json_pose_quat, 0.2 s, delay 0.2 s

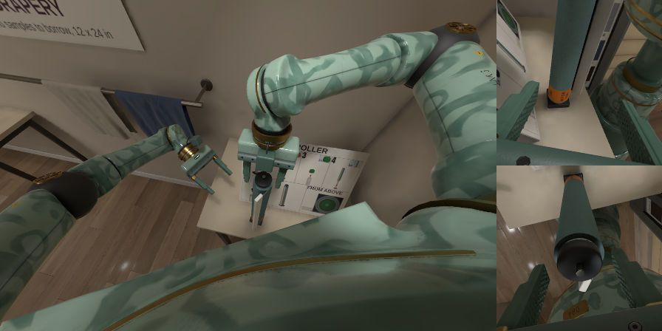R 254 -107 352, -17 10 -98, -49 -87 0, 64. L 359 -5 206, -73 -53 -43, -59 80 1, 78. Base. Head -17 57. Camera 88 -20 702, 52 -16 -84, -29 -96 0
{"right": {"position": [0.254, -0.107, 0.352], "rotation": [0.025, -0.962, 0.255, 0.093], "gripper": 0.064}, "left": {"position": [0.359, -0.005, 0.206], "rotation": [0.508, 0.266, -0.802, 0.164], "gripper": 0.078}, "base": [0.000, 0.000, 0.000], "head": [-0.298, 1.000]}

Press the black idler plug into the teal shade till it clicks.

{"right": {"position": [0.255, -0.108, 0.364], "rotation": [0.027, -0.962, 0.254, 0.093]}, "left": {"position": [0.358, -0.005, 0.206]}, "head": [-0.299, 0.999]}
